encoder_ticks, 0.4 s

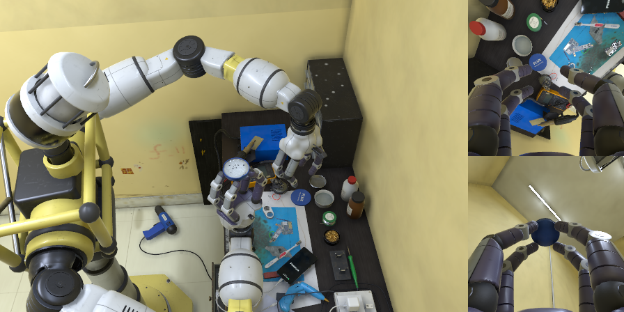R joints 59 29 -87 105 61 95 -44, 561 -121 480, 0 0 100, -84 -53 0, 38, tips 30 -31 233, 29 33 234, -29 30 233, -29 -32 233. L joints 105 10 -103 64 -72 87 -102, 826 59 204, -1 0 -100, -90 -43 1, 66, tips 29 45 235, 29 -46 235, -29 -46 235, -29 46 234. Torso joints 580. Camera 437 -926 1488, 10 66 -75, 98 -21 -6
2720,2375,1059,3240,2739,3124,1546,38,30,-31,233,29,33,234,-29,30,233,-29,-32,233,3238,2164,871,2781,1233,3038,884,66,29,45,235,29,-46,235,-29,-46,235,-29,46,234,580

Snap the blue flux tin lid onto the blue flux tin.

2720,2375,1059,3240,2739,3124,1546,23,30,-26,231,29,21,230,-29,21,230,-29,-21,229,3181,2162,829,2755,1203,2968,951,66,29,45,235,29,-46,235,-29,-46,235,-29,46,235,580
